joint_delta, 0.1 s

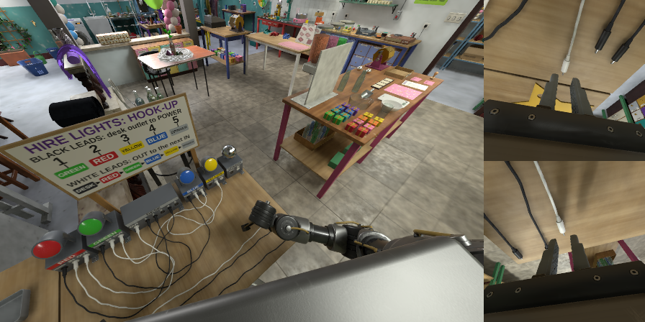R joints 17 26 -64 115 16 -108 110, 382 -189 61, 26 -29 -92, 88 47 10, 21. L joints -41 -3 34 133 -5 -95 92, 88 462 61, -14 31 -94, -91 -42 0, 21. Torso joints 936. Base. Camera 127 -17 769, 65 -14 -75, -21 -98 0

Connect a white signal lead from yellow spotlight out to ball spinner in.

R500500500500500500499500 L498505496500494497512500 B500500500
